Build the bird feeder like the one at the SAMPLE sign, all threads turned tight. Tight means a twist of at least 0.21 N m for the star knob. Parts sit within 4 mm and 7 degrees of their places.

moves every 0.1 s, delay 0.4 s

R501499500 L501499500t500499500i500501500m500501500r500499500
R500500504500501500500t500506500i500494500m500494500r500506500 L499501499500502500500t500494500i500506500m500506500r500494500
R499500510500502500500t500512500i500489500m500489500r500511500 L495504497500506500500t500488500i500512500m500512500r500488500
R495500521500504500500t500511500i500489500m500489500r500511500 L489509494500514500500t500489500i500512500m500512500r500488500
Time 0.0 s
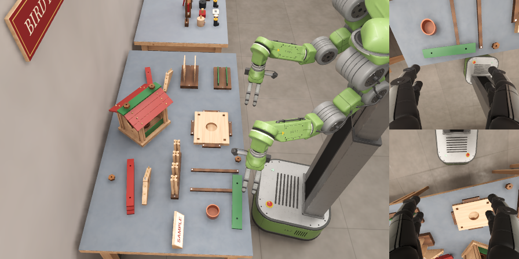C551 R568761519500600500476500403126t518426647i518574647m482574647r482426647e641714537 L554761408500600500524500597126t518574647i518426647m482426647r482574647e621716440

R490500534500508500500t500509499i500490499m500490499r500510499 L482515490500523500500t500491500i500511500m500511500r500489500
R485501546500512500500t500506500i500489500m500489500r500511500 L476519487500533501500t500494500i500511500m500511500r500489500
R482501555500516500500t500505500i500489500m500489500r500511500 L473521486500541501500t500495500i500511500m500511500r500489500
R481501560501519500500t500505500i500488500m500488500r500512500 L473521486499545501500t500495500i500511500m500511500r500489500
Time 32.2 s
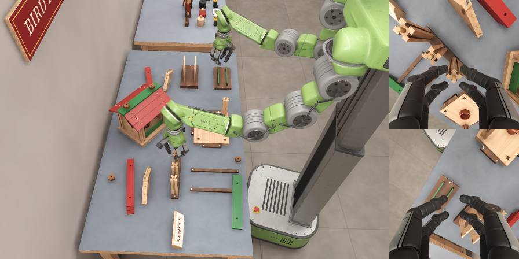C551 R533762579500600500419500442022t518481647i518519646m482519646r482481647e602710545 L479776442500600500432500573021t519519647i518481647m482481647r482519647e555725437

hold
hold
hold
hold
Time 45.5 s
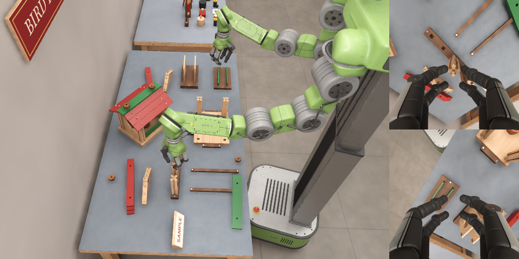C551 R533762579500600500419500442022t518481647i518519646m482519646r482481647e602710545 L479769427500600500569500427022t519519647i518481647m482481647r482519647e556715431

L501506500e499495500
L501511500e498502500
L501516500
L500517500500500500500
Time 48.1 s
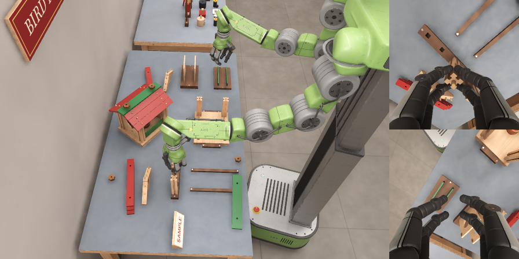C551 R533762579500600500419500442022t518481647i518519646m482519646r482481647e602710545 L479780427500600500568500427000t519506647i518491647m482491647r482508647e556717431

hold
L501495500
L501491500
L502486500
L503481501
L506477505500502500500
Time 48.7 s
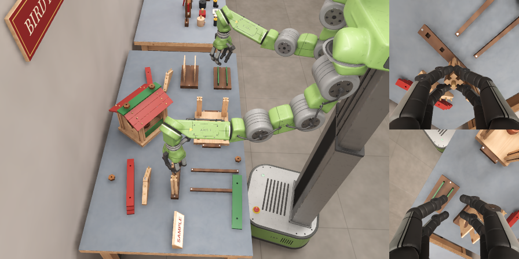C551 R533762579500600500419500442022t518481647i518519646m482519646r482481647e602710545 L479780427500600500568500427000t519505646i518493646m482492646r482507646e556717431

L511476511500506500500
L521477520500512500500
L530480528500519499500
L538487536500526499500
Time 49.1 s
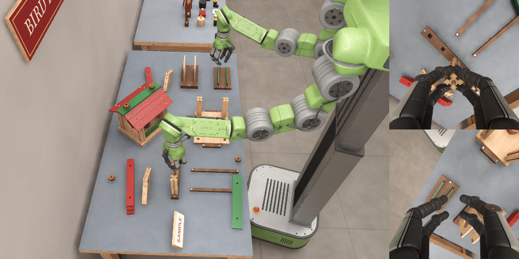C551 R533762579500600500419500442022t518481647i518519646m482519646r482481647e602710545 L479775428500600500569500427000t519505646i518493646m482492646r482507646e557715431

L543492541500533499500
L545496543500538499500
L545499543500540499500
L545501543500542499500
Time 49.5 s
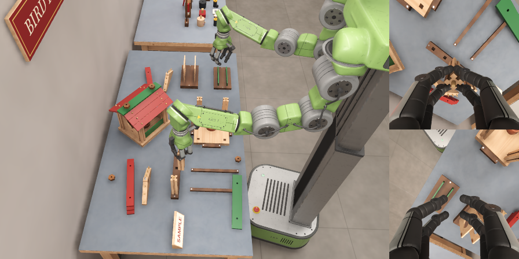C551 R533762579500600500419500442022t518481647i518519646m482519646r482481647e602710545 L487765435499600500555500416000t519505646i518493646m482492646r482507646e564715434

L544501543500542499500
L545503543501540499500
L544505542501536498500
L540510538500530499500
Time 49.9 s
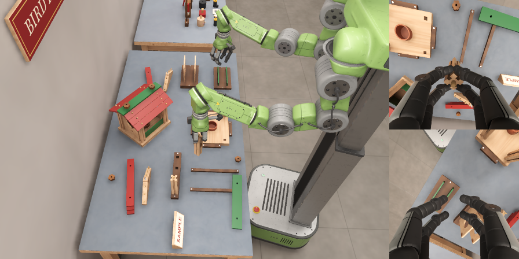C551 R533762579500600500419500442022t518481647i518519646m482519646r482481647e602709545 L506763454499600499504499400000t519505646i518493646m482492646r482507646e580719439

L535516532500523499500
L526520523501516499500
L516521514501509499500
L507517507
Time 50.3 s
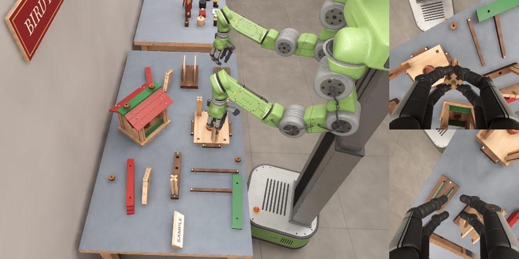C551 R533762579500600500419500442022t518481647i518519646m482519646r482481647e602709545 L525764472499600500448499415000t519505646i518493646m482492646r482507646e593722440

L503511502
L502505499
L501501499
hold
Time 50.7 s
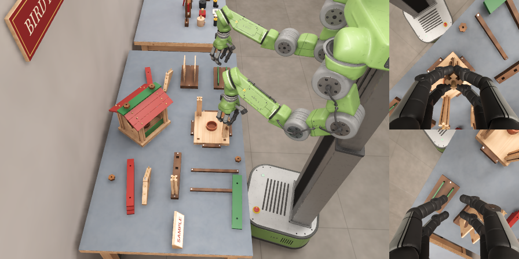C551 R533762579500600500419500442022t518481647i518519646m482519646r482481647e602710545 L536772483500600499428499431000t519505646i518493646m482492646r482507646e598726439

hold
hold
hold
L501500499
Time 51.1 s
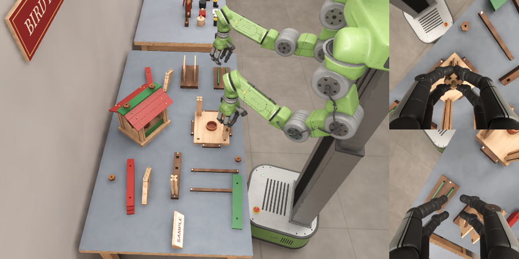C551 R533762579500600500419500442022t518481647i518519646m482519646r482481647e602710545 L537775483500600500427500431000t519505646i518493646m482492646r482507646e598727439

L501500498
Lt499485492i501524486m501524486r501476486
hold
hold
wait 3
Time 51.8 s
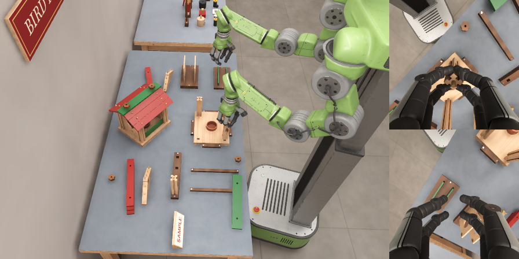C551 R533762579500600500419500442022t518481647i518519646m482519646r482481647e602710545 L537775483500600500427500431000t519505646i518493646m482492646r482507646e598727439

L501500500500501500500
L501502500500503500500
L501503500500503500500
L501503500t498485492i501524486m501524486r501476486
L501504500i501524486m501524486r501476486
L501504499i501524486m501524486r501476486
L501504499i501524486m501524486r501476486
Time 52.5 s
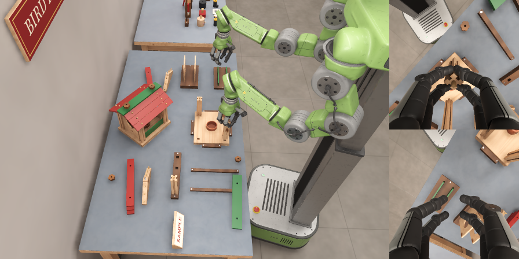C551 R533762579500600500419500442022t518481647i518519646m482519646r482481647e602710545 L537776483500600500426500433000t519505646i518493646m482492646r482507646e598728439

L500504499i501524486m501524486r501476486
L500504499i501524486m501524486r501476486
L501504499i501524486m501524486r501476486
L501504500i501524486m501524486r501476486
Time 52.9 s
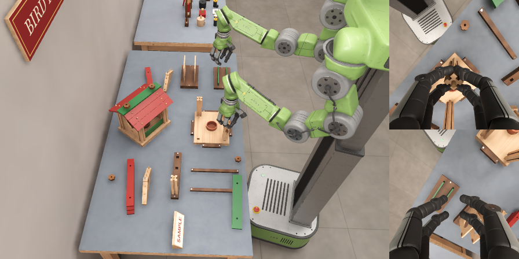C551 R533762579500600500419500442022t518481647i518519646m482519646r482481647e602710545 L537777483500600500425500434000t519505646i518493646m482492646r482507646e599728439

L501504500i501524486m501524486r501476486
L501503499i501524486m501524486r501476486
Li501524486m501524486r501476486
Li501524487m501524487r501476487
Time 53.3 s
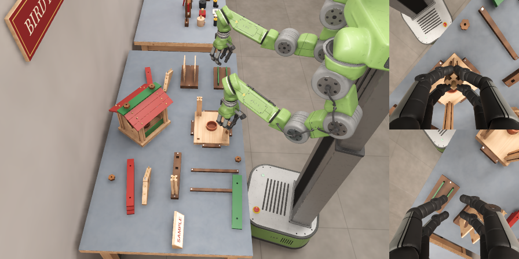C551 R533762579500600500419500442022t518481647i518519646m482519646r482481647e602710545 L537779483500600500425500434000t519505646i518493646m482492646r482507646e599729439

Li501524487m501524487r501476487
Li501524486m501524486r501476486
Lt499493496i501513494m501513494r501487494
Lt500501500i500501500m500501500r500499500
Li500499500m500499500r500501500
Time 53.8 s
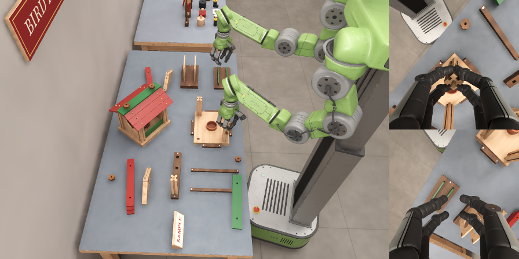C551 R533762579500600500419500442022t518481647i518519646m482519646r482481647e602710545 L537781483500600500425500434000t519505646i518493646m482493646r482507646e599729439

Lt500501500i500498500m500498500r500501500
Lt500501500i500498500m500498500r500501500
Lt500502500i500498500m500498500r500502500
Lt499510500i500491500m500491500r500509500
Lt499513500i500489500m500489500r500511500
Lt499509500i500493500m500492500r500508500
Lm500498500r500503500
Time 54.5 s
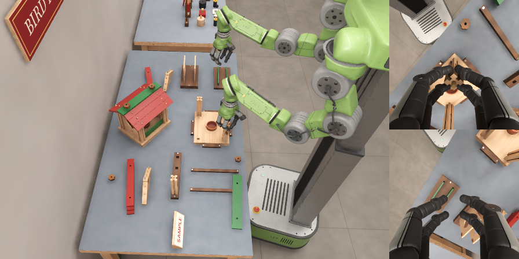C551 R533762579500600500419500442022t518481647i518519646m482519646r482481647e602710545 L537781483500600500425500434002t520508646i518489646m482489646r482510647e599730439

L501497500
L501492500t500499500
L500485498
L499478497500499500500
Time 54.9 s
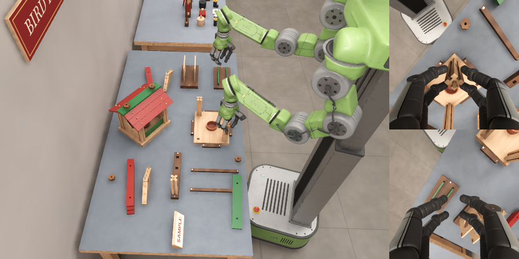C551 R533762579500600500419500442022t518481647i518519646m482519646r482481647e602710545 L537781483500600500425500434023t519520646i518480646m482480646r482520647e599730439

Re499499500 L495474492500496500500e495493502
L488474484500492500500
L479478473500487500500
L471485463500481500500
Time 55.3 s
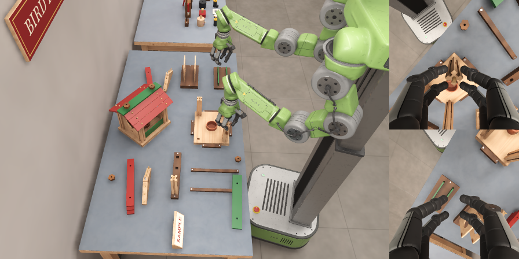C551 R533762579500600500419500442022t518481647i518519646m482519646r482481647e602710545 L537776483500600500425500433022t518519646i518480646m482481646r482520647e599728439

L466489456500475500500
L463492453500470500500
L462494452499466500500
L462495452499464501500
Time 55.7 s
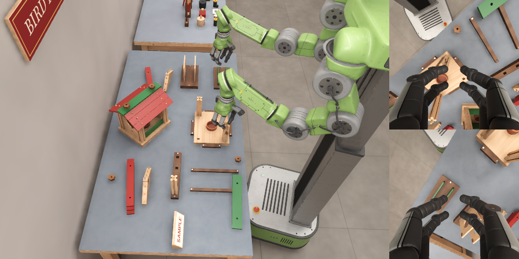C551 R534762579500600500419499442022t518481647i518519646m482519646r482481647e602709545 L529766474500600500437500423022t518519646i518480646m482481646r482519647e596724439

L462496452499463501500
L461496452499463501500
L461496452499464501500
L461497451499466501500
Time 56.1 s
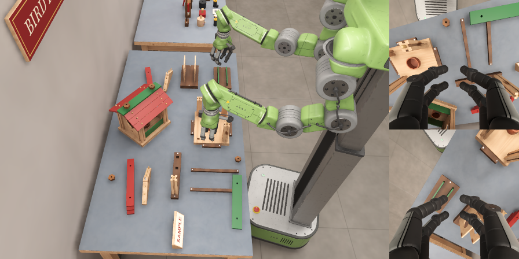C551 R533762579500600500419499442022t518481647i518519646m482519646r482481647e602709545 L513763454501600501478501402022t518519646i518480646m482481646r482519647e587720438

L463499453499469501500
L465502456499474501500
L470507463499480501500
L478512473499486502500
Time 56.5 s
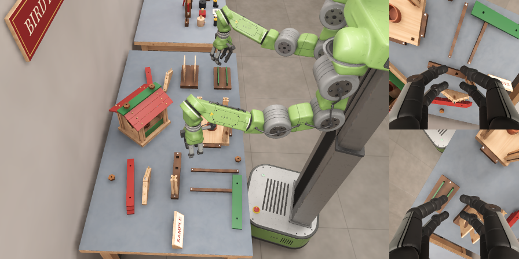C551 R533762579500600500419499442022t518481647i518519646m482519646r482481647e602709545 L495762433501600500532500405022t518519646i518480646m482481646r482519647e573715434

L487513483499491502500
L494512493
L499508499500499501500
L501503501
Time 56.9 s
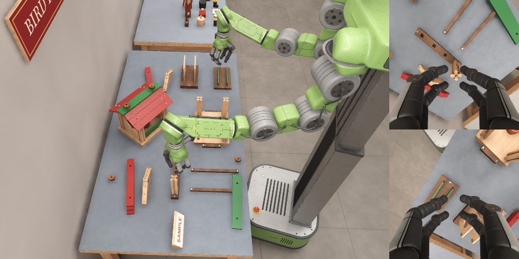C551 R533762579500600500419500442022t518481647i518519646m482519646r482481647e602709545 L481764416501600500563499423022t518519646i518480646m482481646r482519647e557710427

hold
hold
hold
hold
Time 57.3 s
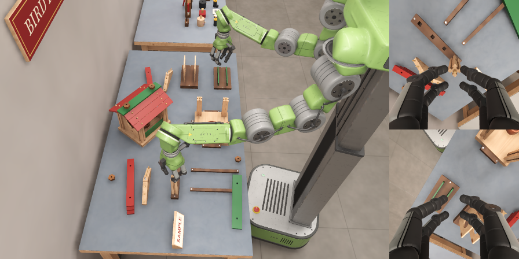C551 R533762579500600500419500442022t518481647i518519646m482519646r482481647e602709545 L478769412500600501568500427022t518519646i518480646m482481646r482519647e554710425

hold
L502499501
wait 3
L501502500
L501506499
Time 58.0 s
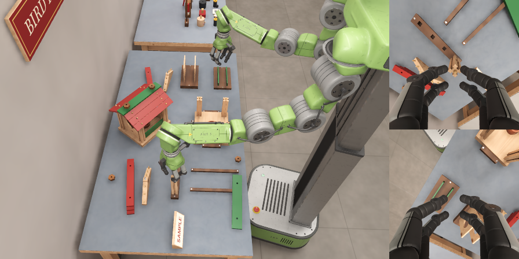C551 R533762579500600500419500442022t518481647i518519646m482519646r482481647e602709545 L478769413500600500568500426022t518519646i518480646m482481646r482519647e554710425

L501511499499499501500
L502515499
L502518500
L501517500
L501513500
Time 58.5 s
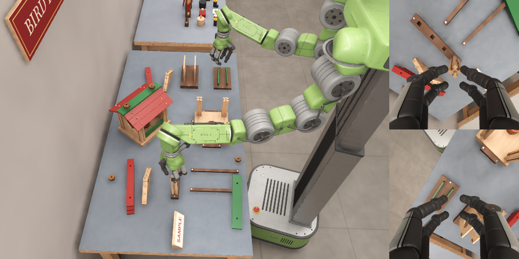C551 R533762579500600500419500442022t518481647i518519646m482519646r482481647e602709545 L478770413500600500568500427022t518519646i518480646m482481646r482519647e554711425

L501508500
hold
hold
hold
